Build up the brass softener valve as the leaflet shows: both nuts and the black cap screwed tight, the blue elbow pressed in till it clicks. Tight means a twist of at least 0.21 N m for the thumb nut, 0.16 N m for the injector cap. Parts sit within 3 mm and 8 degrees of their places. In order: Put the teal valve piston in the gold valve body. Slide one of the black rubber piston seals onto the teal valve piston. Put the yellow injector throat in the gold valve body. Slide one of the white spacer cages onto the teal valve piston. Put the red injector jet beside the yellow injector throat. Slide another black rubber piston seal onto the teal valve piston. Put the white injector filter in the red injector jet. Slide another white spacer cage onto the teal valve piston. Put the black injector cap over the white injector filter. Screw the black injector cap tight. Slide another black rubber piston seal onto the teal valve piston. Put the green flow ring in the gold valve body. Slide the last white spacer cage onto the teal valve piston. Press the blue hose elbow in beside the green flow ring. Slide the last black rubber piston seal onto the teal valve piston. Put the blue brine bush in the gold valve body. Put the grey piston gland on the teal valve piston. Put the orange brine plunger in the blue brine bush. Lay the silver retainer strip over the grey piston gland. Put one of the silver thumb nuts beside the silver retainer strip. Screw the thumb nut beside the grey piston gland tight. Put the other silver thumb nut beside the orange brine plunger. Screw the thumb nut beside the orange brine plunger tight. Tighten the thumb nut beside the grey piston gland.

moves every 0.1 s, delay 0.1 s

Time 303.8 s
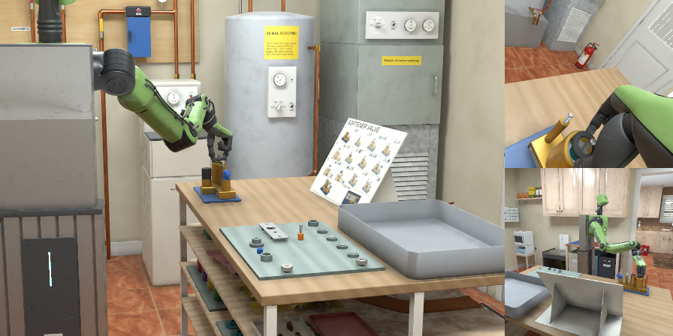C510 R475608908501600500574499567021t514521625i515571625m506544568r490541561e449575818

hold
hold
Rt500503500i500497500
Rt499500500i500499500
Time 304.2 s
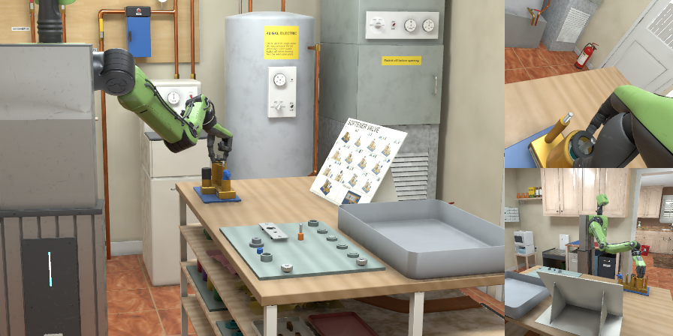C510 R475608908501600500575499567022t515521625i515572626m506544568r490541561e449575818

Rt499498500i500501500
Rt499497500i500503500
Rt499497500i500504500
Rt500498500
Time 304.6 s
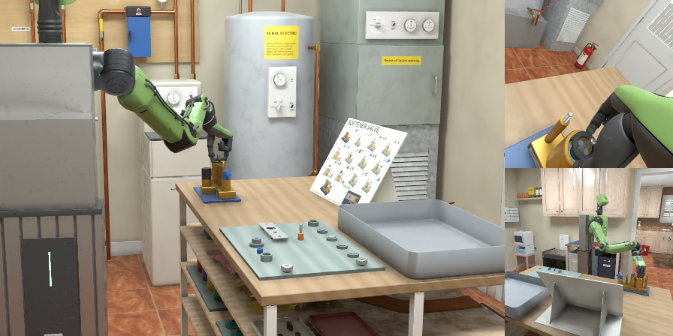C510 R476608908501600500575499567025t514518625i515574626m506544568r490541561e449575818

Rm500500503r500499503
Rm500500504r500499504
Rt501500500m500500505r500499504
hold
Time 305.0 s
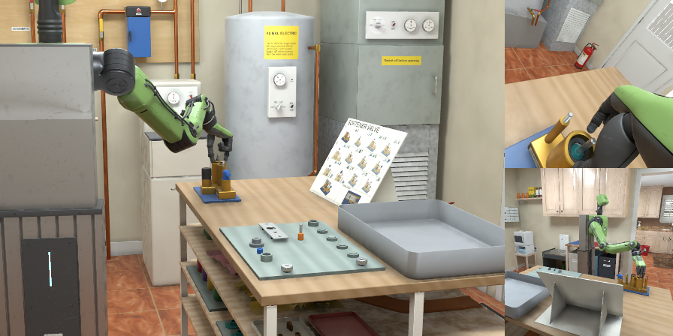C510 R476608908501600500575499567028t514517625i515576626m506544572r490540564e449575818

Rm500500502
Rr500500501
hold
R500497499
R500491499
R502487495499502499500t500506500i500494500
